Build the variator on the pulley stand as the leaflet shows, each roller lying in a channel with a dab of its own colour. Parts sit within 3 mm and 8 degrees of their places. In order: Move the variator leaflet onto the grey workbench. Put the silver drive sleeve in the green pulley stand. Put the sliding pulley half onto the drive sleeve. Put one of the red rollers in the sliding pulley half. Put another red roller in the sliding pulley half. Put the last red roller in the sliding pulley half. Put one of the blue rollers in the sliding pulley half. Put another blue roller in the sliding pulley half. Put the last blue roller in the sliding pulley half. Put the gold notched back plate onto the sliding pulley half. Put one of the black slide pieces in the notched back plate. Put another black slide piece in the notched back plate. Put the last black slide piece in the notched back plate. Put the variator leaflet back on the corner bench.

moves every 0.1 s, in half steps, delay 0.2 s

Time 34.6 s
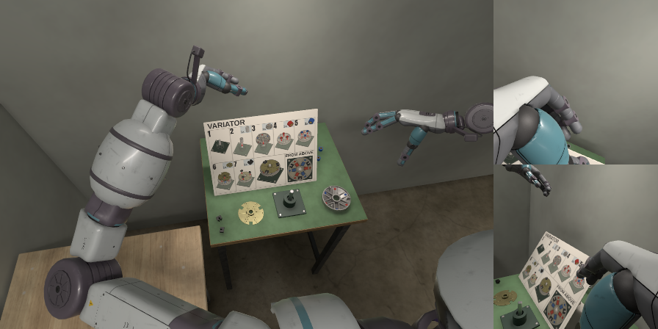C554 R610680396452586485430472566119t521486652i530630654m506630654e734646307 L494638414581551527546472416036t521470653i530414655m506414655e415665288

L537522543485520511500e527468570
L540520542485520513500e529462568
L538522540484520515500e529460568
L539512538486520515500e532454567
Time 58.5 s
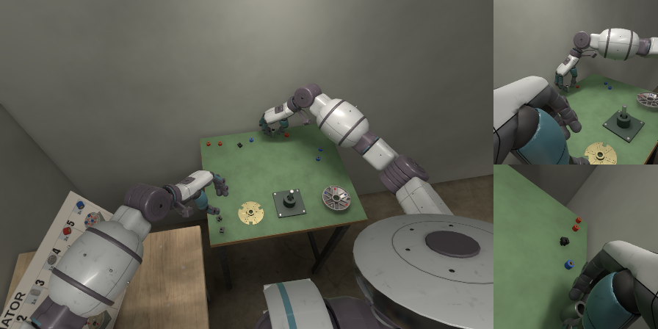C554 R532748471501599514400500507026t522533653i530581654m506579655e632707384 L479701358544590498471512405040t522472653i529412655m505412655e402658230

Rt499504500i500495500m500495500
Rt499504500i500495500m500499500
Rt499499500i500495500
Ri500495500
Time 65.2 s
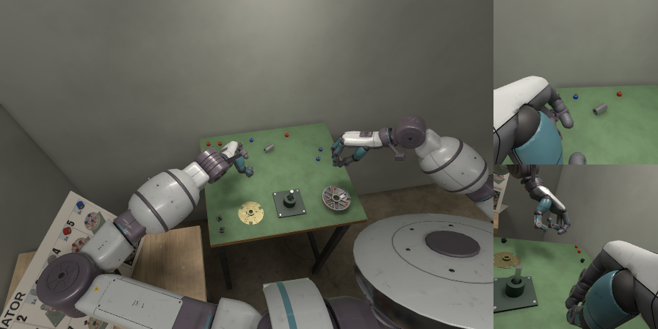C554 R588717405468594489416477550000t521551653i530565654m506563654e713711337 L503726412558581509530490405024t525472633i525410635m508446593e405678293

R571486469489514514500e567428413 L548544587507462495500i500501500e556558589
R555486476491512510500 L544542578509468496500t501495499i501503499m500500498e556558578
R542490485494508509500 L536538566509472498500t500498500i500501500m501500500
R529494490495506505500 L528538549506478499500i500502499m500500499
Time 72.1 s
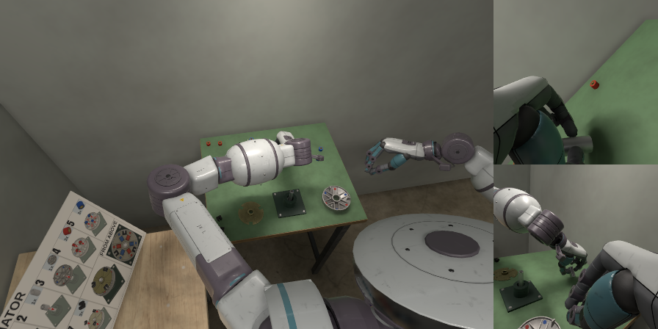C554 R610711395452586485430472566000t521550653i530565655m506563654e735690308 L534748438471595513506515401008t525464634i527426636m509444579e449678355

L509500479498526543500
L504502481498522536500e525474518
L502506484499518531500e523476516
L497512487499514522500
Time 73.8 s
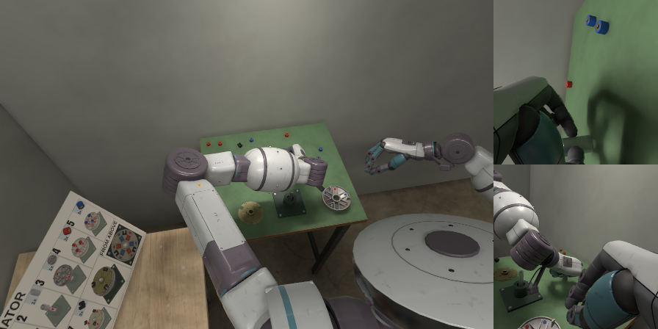C554 R610711395452586485430472566000t521550653i530565655m506563654e735689308 L534751432434571526469506405008t525464634i527426636m509444579e458671362

L500508498
L500508500500502500500
L500500500500500500500
hold
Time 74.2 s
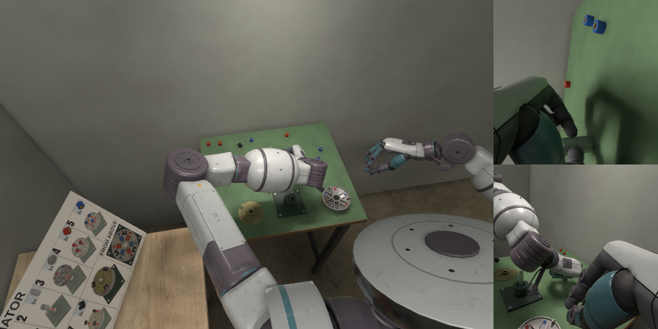C554 R610711395452586485430472566000t521550653i530565655m506563654e735689308 L534752432434571526469506405008t524464634i527426636m509444579e458672362

hold
hold
L500498500
hold
Lt500496498i500504498
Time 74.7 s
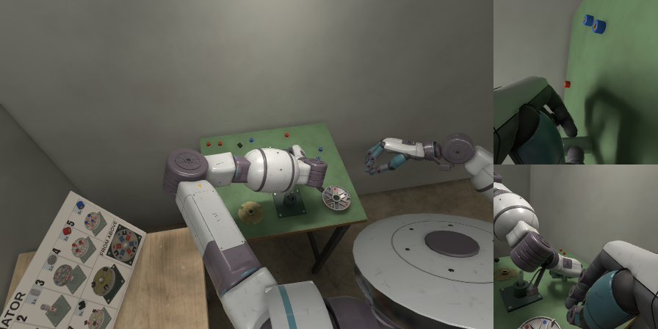C554 R610711395452586485430472566000t521550653i530565655m506563654e735689308 L534752432434571526469506405008t525464634i527426636m509444579e458672362

Lt500499500i500501500
Lt500501500i500499500
hold
Lt500502500i500498500
Lt500502500i500496500m500501503
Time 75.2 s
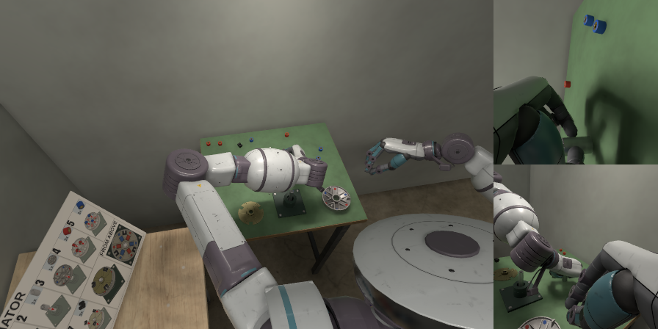C554 R610711395452586485430472566000t521550653i530565655m506563654e735689308 L534752432434571526469506405009t524464634i527426636m509444579e458672362

Lt500505500i499492500m500501507
Lt500508501i499490499m500502509
Lt500505500i499492499m500501509
Lm500500507
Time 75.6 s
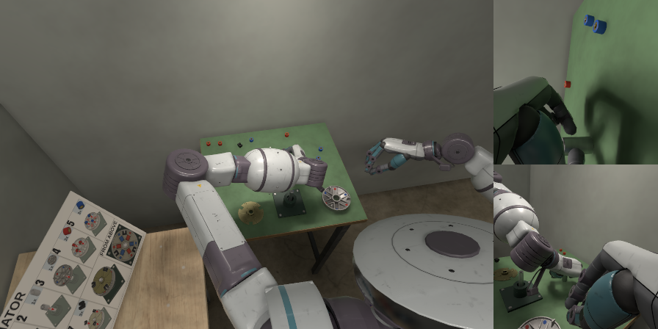C554 R610711395452586485430472566000t521550653i530565655m506563654e735689308 L534752432434571526469506405015t524468634i526420636m509445584e458672362

Lt500498499
hold
hold
Lm500500501
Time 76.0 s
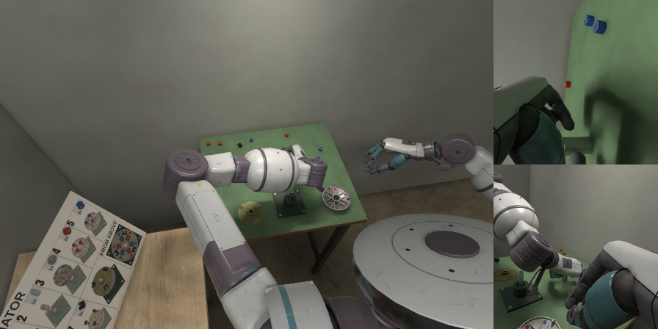C554 R610711395452586485430472566000t521550653i530565655m506563654e735689308 L534752432434571526469506405020t524470633i525414635m509446592e458672362

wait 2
L500496500
L500494500
L500486500
L498476500
L500462500
L500446498e494466499
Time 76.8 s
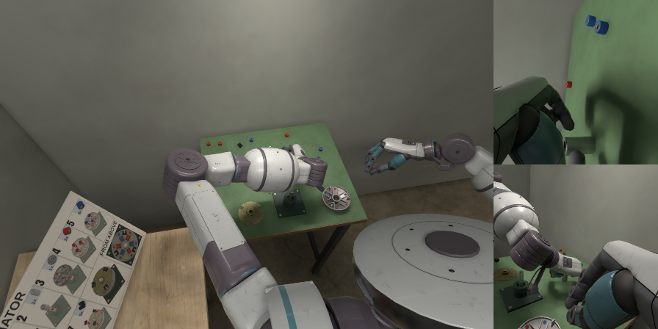C554 R610711395452586485430472566000t521550653i530565655m506563654e735689308 L534750432434571526469506405020t524470633i525414635m509446593e458671362

Ri500498499 L502442498500502500500e496460499
L500460500e495474497
hold
hold
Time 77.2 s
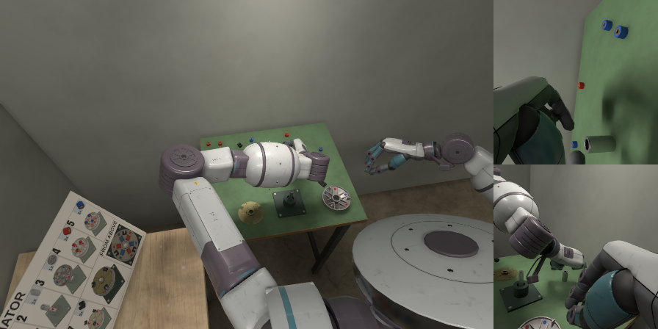C554 R610711395452586485430472566000t521550653i530565655m506563654e735690308 L534741432434571527468506405020t524470633i525414635m509446593e457665361

hold
hold
Lt500502503i499497505m500500503
Lt500511513i499485515m499496521
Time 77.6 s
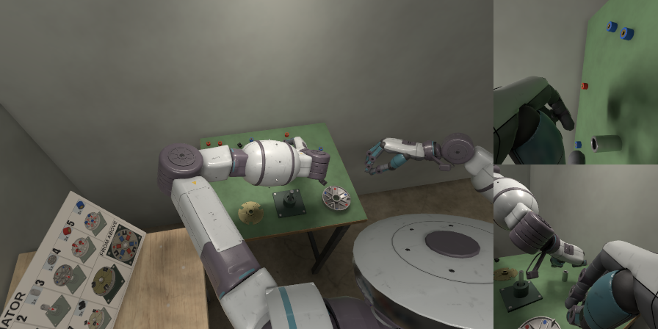C554 R610711395452586485430472566000t521551653i531565654m506563654e735689308 L534739432435571527468506405020t524470633i525414635m509446593e456665361

Lt501523520i501469519m497473549
Lt500533517i504465513m497446554
Lt499532506i506473503m498435539
Lt497521499m500453514
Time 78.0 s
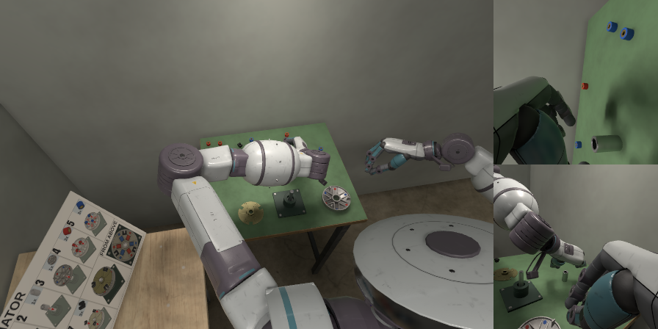C554 R610711395452586485430472566000t521551653i531565654m506563654e735689308 L534739432435571527468506405054t525486650i525389654m507435629e456664361

Lt497511498m501472502
Lm500487499
hold
Lt500497501i500501500m500501500
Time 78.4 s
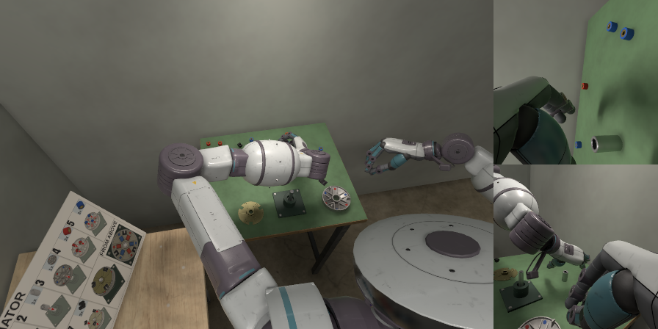C554 R610711395452586485430472566000t521551653i531565654m506563654e735689308 L534739432434571527468506405119t522514652i530371654m506374655e456664361

L502494500495500493500t500494502i500504501m500506500
L502488500490500481500t500491501i500507501m500510500
L500486500483500467500t500489501i500509501m500511500
L497490497479502456500t500489500i500511500m500511500
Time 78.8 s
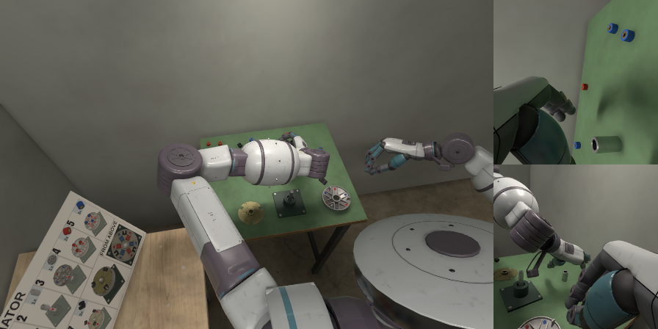C554 R610711395452586485430472566000t521551653i531565654m506563654e735689308 L535739432437573526468505405116t522510653i530373654m506374654e456664361

L495490497480502454500t500490500i500511500m500511500e438506455
L495490495481504459500t500490500i500510500m500511500
Rt501503500i499497500 L499492494485504468500t500490500i500510500m500511500
L501496496489502475500t500490500i500510500m500511500
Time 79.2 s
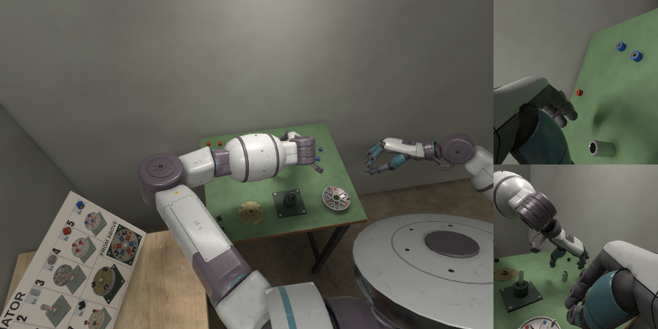C554 R610711395452586485430472566000t521551653i531565654m506563654e735689308 L535737431459590515468502405089t522496654i530387655m506388654e445666354

Ri499497499 L502500498493500484500t500491500i500510500m500511500
Rt501502499 L500500500t500491500i500510500m500511500
Rt501501499i500499499 Lt500491500i500511500m500511500
Rt501502499i500498499 Lt500491500i500505500m500505500
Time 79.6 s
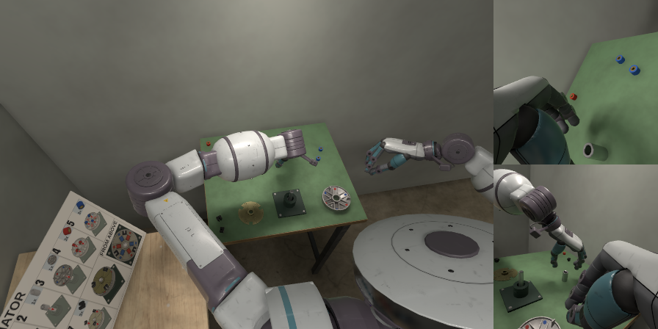C554 R610711395452586485430472566000t521550653i530565655m506563654e735690308 L536737430474596509467500406064t522485654i530399655m506402655e439667348

Rt501503499 Lt500493500i500505500m500504500
Ri500497499 Lt500497500i500504500
Lt500500499i500502500m500501500
L500502500t500495499i500505499m500502500
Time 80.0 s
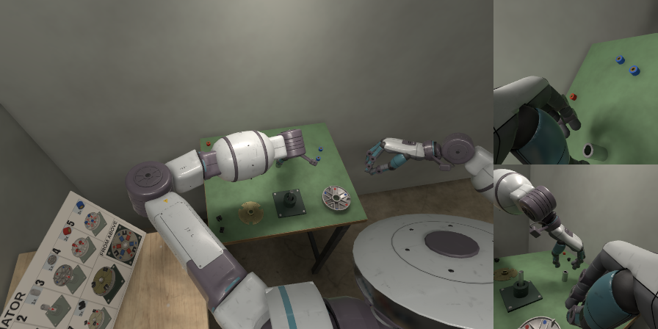C554 R610711395452586485430472566000t521550653i530565655m506563654e735690308 L536737430474596509467500406046t522475654i530408655m506410654e439667348

L500510502t500498500i500501500m499500500
L497520503m500499500
L497530503m500499500
L497532503
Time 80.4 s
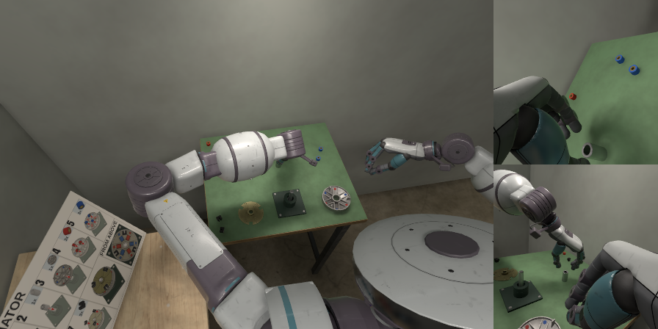C554 R610711395452586485430472566000t521550653i530565655m506563654e735690308 L536738430474596509467500406041t522472653i530412655m505411654e439668348

L500532502e502512500
L500526500e502508500
L500520500
L500518500
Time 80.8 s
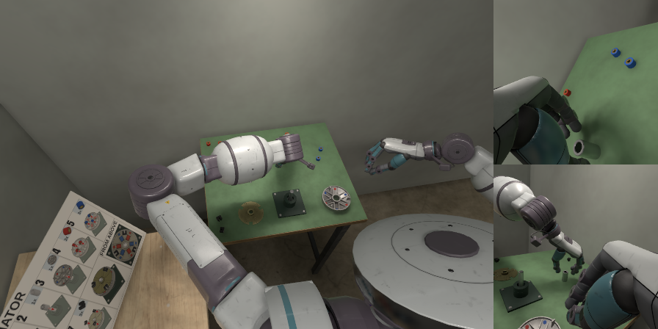C554 R610711395452586485430472566000t521550653i530565655m506563654e735690308 L535744430474596509467500406042t522473654i530411655m506410655e439671348

L500514500
L500512500
hold
Ri500498499
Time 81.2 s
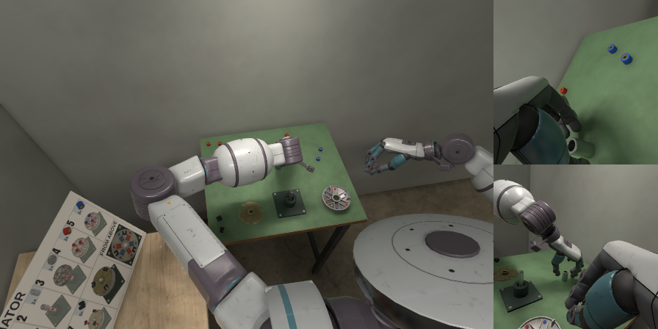C554 R610711395452586485430472566000t521550653i530565655m506563654e735689308 L535748430474596509467500406042t522473654i530411655m506410655e440673348

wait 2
Lt500496500i500505500m500504500
Lt500494500i500506500m500505500
Li500506500m500505500
Lt500495500i500507500m500505500
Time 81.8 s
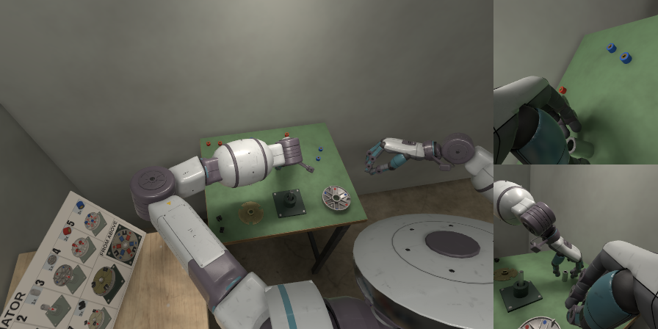C554 R610711395452586485430472566000t521551653i530565654m506563654e735689308 L535748430474596509467500406041t522472654i530412655m506411654e440673348

Lt500495500i500506500m500505500
Li500507500m500505500
Lt500495500i500507500m500505500
Lt499495500i500507500m500505500
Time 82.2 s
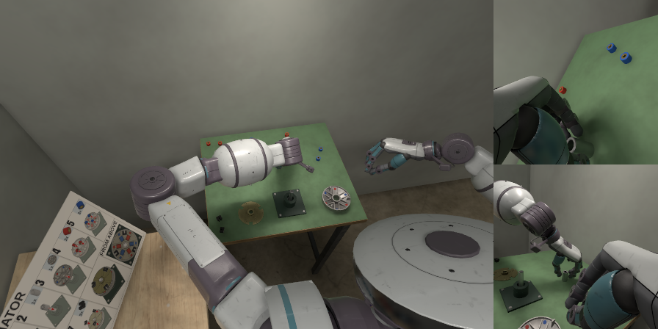C554 R610711395452586485430472566000t521551653i530565654m506563654e735689308 L535748430474596509467500406026t522466654i530420655m506418655e440673348

Lt499495500i500502500m500505500
Lt500500499i500501499m500505500
Lt501497499i500503499m500501500
Lt501493498i500507498m500501499
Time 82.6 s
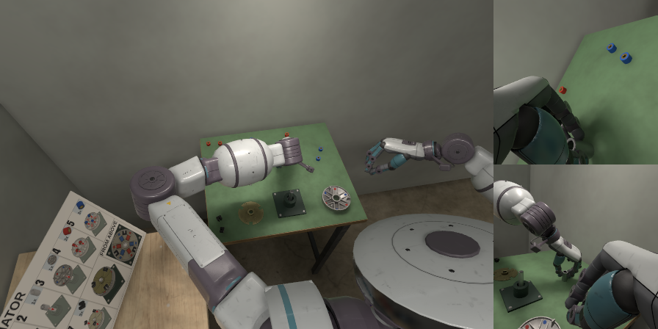C554 R610711395452586485430472566000t521551653i530565654m506563654e735689308 L535748430474596509467500406017t521462654i530426656m506424655e440673348

Lt500489498i500508498m500501499
hold
hold
Lm500503499
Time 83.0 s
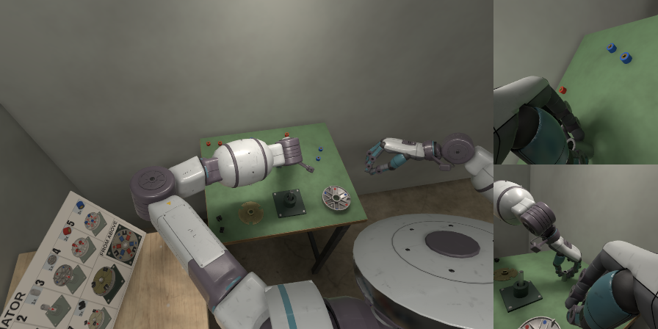C554 R610711395452586485430472566000t521551653i530565654m506563654e735689308 L535748430474596509467500406016t521462653i530427655m506424655e440673348

Lt502491498
hold
hold
L502488498
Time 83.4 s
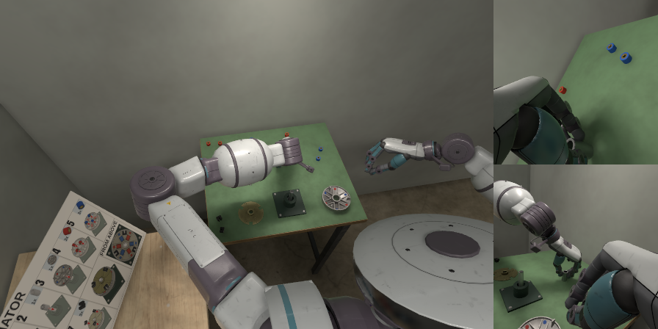C554 R610711395452586485430472566000t521551653i530565654m506563654e735689308 L535748430474596509467500406015t520461654i530428655m505424655e440673348

L503474495500502500500
L507458485502504502500
L508450473503506503500e495468497
L512446458503506503500t501490497m501503498
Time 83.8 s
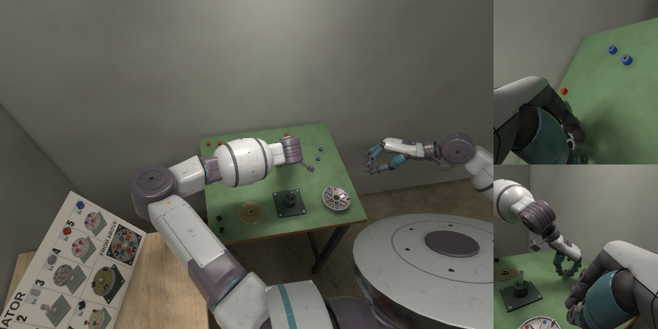C554 R610711395452586485430472566000t521551653i530565654m506563654e735689308 L535746430474596509467500406014t521461654i530428655m505424655e439672348

L511442443503508505500t501489497i499506498m501504498
L513442425503508505500
L513438415503506505500i500507498e481466483
L513444407i500507498e487466487
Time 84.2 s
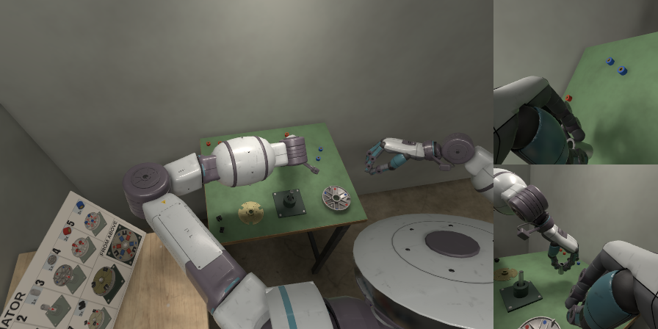C554 R610711395452586485430472566000t521551653i530565654m506563654e735690308 L538735422472595513462502407014t521460653i530428655m506424654e437666347

L511444406e487466487
L511454408496496499500e494474492
L511458414495492497500e493476494
L509474424493490496500e500484500
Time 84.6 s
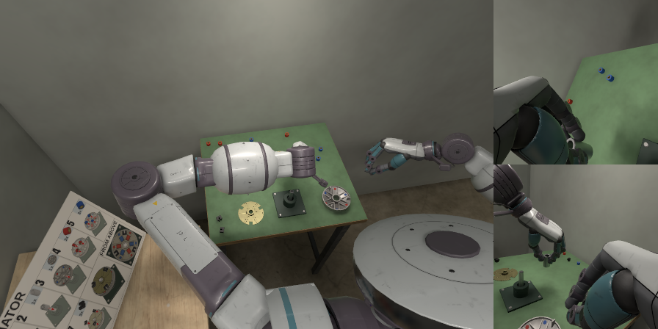C554 R610711395452586485430472566000t521551653i530565654m506563654e735689308 L540724405471594516460503409014t521460653i530429655m506424654e434660343

L508480438495490497500e503488503
L506502454495492497500e505500505
L504510472
L503514488496498499500
